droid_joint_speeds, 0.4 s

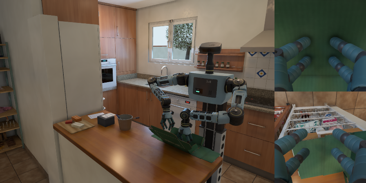R joints 67 70 -101 133 61 -60 -22, 328 -186 980, 8 20 -98, -1 98 20, 38, tips 19 -27 131, 19 27 131, -19 27 131, -19 -27 131. L joints 56 20 -82 93 58 -88 -19, 415 24 958, 0 0 -100, 0 100 0, 29, tips 19 23 131, 19 -23 131, -19 -23 131, -19 23 131. Torso joints 863. Base. Camera 1491 662 1627, -67 -70 -23, -72 69 -1

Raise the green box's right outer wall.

[-0.47, 0.18, -0.21, 0.13, -1.21, 0.42, 0.57, 0.59, 0.000, 0.000, 0.000, 0.000, 0.000, 0.000, 0.000, 0.000, 0.000, 0.000, 0.000, 0.000, 0.00, 0.00, 0.00, 0.00, 0.00, 0.00, 0.00, 0.69, 0.000, 0.003, 0.000, 0.000, 0.000, 0.002, 0.000, 0.000, 0.000, 0.000, 0.000, 0.000, 0.000, 0.000, 0.000, 0.000]
